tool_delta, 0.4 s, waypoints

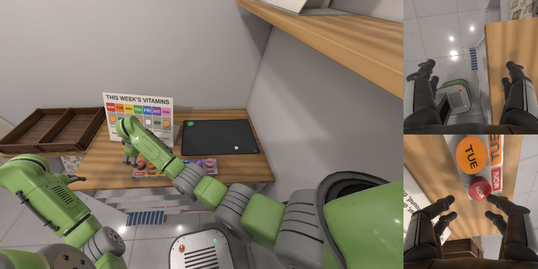R -339 612 367, -27 96 6, -22 0 -98, 58, tips 18 -37 147, 18 37 146, -18 37 146, -18 -37 146. L -558 590 171, -28 96 3, 10 0 100, 126, tips 18 74 147, 18 -74 147, -18 -74 147, -18 74 147. Base. Camera 697, 0 76 65, 100 0 0

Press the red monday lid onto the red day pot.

R507482523500500501501t500500500i500500500m500500500r500500500 L500500500499500501500 B500500500
